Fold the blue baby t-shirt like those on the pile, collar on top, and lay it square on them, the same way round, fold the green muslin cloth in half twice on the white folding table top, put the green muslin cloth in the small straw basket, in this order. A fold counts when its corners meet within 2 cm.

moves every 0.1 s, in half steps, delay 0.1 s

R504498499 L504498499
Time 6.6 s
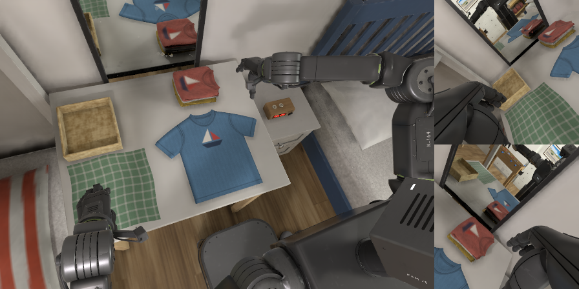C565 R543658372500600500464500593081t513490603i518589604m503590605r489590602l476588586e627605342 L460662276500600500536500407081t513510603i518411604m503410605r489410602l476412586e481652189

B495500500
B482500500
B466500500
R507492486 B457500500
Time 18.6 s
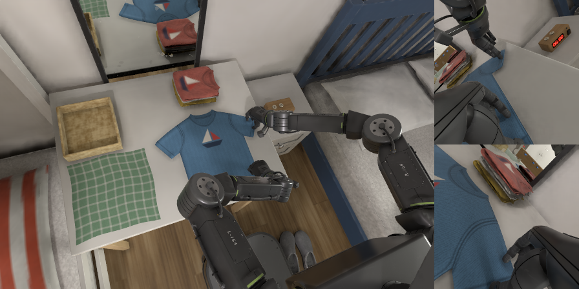C565 R568734380499600502445498584018t512517605i513558606m505536562r492534555l482533550e639651333 L572734326499600501526502403019t512485605i513441606m505464562r491466556l482467550e512659285

Rt500507500i500494500 L497504507t501493500i500506500
R503506493t500507500i500494500 L497504507i500506500
R503504493t500507499i501493499 L497504507t500492500i500506500
R505504493t500507499i501493499 L497502507t500492499i500506500
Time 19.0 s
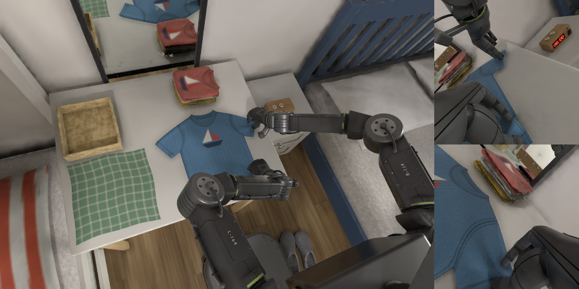C565 R569734379499600503446497584009t512522605i513552606m505536562r492534555l482533550e640651333 L572734327499600502525502403012t512481605i513448606m505464562r491466556l482467550e512659285

R505504493t501507499i501494500 L497504507t501492499i501507500
R505504493 L497504507t501492499i501507499
R505504493t500504500i500495500 L497502505i501507499
R505504493t500504500i501494498 L497502505t500495500i501507498
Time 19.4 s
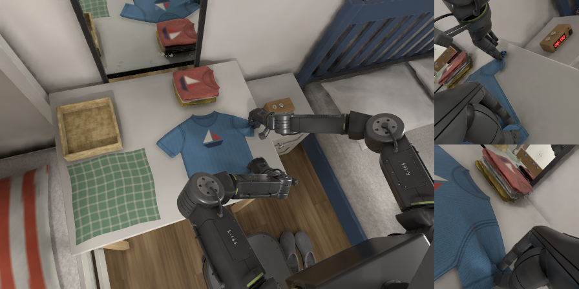C565 R569735378499600503445497584000t513529604i514546606m505536562r492534555l482533550e641651333 L571734328499600502526502403001t512473605i514455606m505464562r491466556l482467550e512659285

R505504493t500504500i501494498 L497504505t500494500i501505499
R503504495t500504500 Lt500494500i501505499
Rt500505500i500499500 Lt501488497i501509497r500500499l500500499
Rt500505500i500499500 L500504500t504472488i505524487m500500498r500500498l500500498
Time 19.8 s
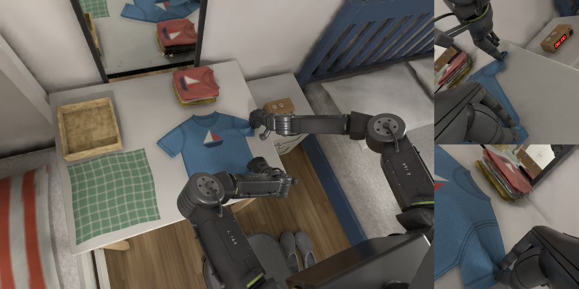C565 R570735378499600503446497584000t513532605i514545606m505536562r492534555l482533550e642651333 L571734329499600502525502403000t512472606i514459605m505464562r491466556l482467550e512659285

Rt500506500 Lt506460476i508535474m500500497
Rt500507499 L500502500t507458473i509537470r500500498l501500498
Rt501510496i502488496 Li509537470m500500497r500500498l501500498
Rt503526487i505472486m500500498r500500498l501500498 Lt507458473m500500497r500500498
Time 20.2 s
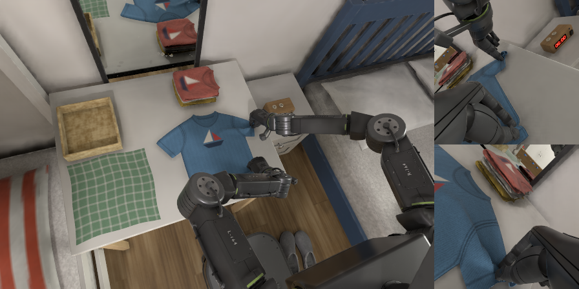C565 R570734377499600503446497584000t512534606i513547606m505536562r492534555l482533550e642651333 L571734329499600502526502403000t512471605i514460605m505464560r492466554l482467548e512659285

Rt506538476i509461474m500500497 Lr500500498l500500498
Rt507541472i510459469r500500497 Lm500500497r500500498l500500498
Rt507539473m500500497l500500498 Lr500500498
Rt510530480i506477479r500500498 Lm500500497r500500498l500499498
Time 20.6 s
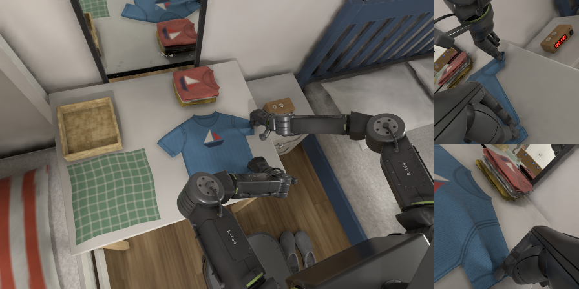C565 R570735378499600503446497584000t508549598i518522595m505538559r492534553l482533548e642651333 L571734329499600502525502403000t512471605i514459605m505464556r492466551l482467546e512659285

Rt509523485i502490491m500500498r500500498l500500498 L500502498r500500498
Rm500500498r500500498l501500498 Lm500499498r500499498l500499498
Rt509524484m500500498r500500498 Lr500499498
Ri503488488m500499499r500500498l500501498 Lm500499499l500499499
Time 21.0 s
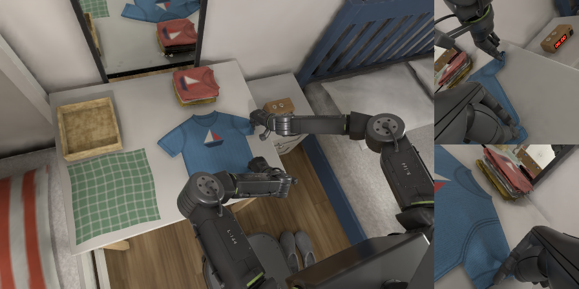C565 R570735378499600503445497584000t509552598i518521594m505542558r492533551l482533546e642651333 L571734329499600502526502403000t512470605i514459605m505463553r492466549l482466544e512659285

Ri503487488m500499499r500500498l500500498 Lr500499499
Rr500501498l500500498
Ri503488489l500501499
Ri504487487l500501499 Li509538469r500499499
Rt509523484i504485485r499501499
Rt508523484i503486486l500501499
Ri503488488
Rr500501499
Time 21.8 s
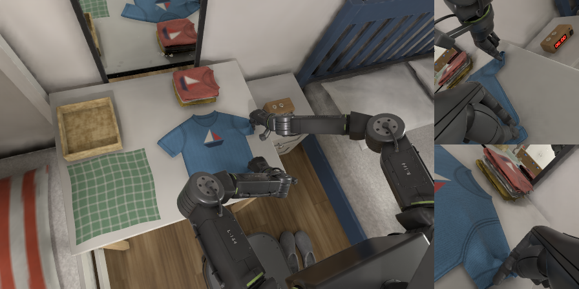C565 R570735378499600503445497584000t508554598i518520593m505544558r491535547l482535543e642651333 L571734329499600502526502403000t512470605i514459605m505462553r492464547l482465543e512659285

hold
Rr500501500 Li509538469
Ri503489489
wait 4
Rt509524483
Ri502489490
hold
Rt509524482 Li509538469
Ri503486487
Rt509522485i503488489 Lt506461477i508536473
R500494498t507516490i502491493 L500498498t505465481i507532478
R500490498t507513493i502493495 L500494498t504469485i506529482
R502482498t507511494i501495496 L500488498t504471487i506526485
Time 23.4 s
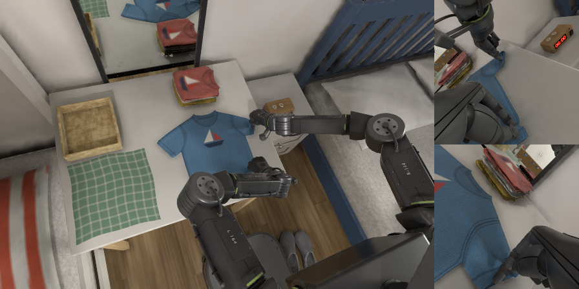C565 R570735378499600503445497584000t508553599i518523596m505545558r491536547l482535543e642651333 L571734329499600502526502403000t512470605i514459605m505462553r492464547l482465543e512659285

R501476496t506510495i501494496 L502482498t504473488i505525486
R501466496t507510495i501496497 L502476498t504474489i505523487
R501460496t507510495i501497498 L502472498t503475490i504522488
R501458496t507509496i501496497 L502468498t503476490i504521489
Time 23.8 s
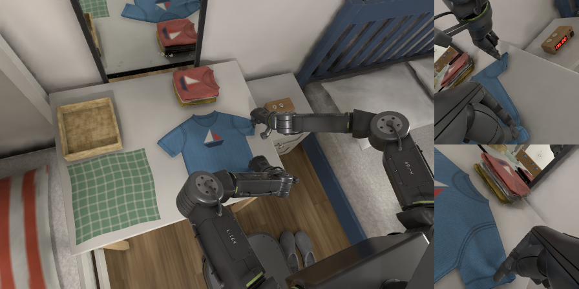C565 R570731377499600503445497584000t507551600i518524597m505544558r491536547l482535543e644649333 L571731329499600502526502403000t512471605i514459605m505462553r492464547l482465543e511658285

R501458496i500498499 L502468498
R499462496t505487505i496518509m500496501r500499503l501499503 L502470498t503477491e501472506
R501466496t505487504i498519509m500495502r500498505l501498504 L502474500i504520490e504470507
R501474496t505488503m500495502r500498506l500498505 L502480500e506466509
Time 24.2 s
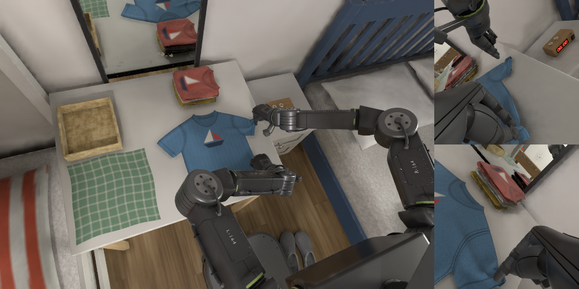C565 R570724377499600503445497584000t506547601i517527599m505542559r492535549l482535544e645645333 L571726329499600502526502403000t512471605i515459605m505462553r492464547l482465543e510655285

R502480498t504490502i499515506m500496502r500499505l500499504 L502486498e508472508
hold
Rr500500502l500500502
Rt504497501i501505502 L500496498
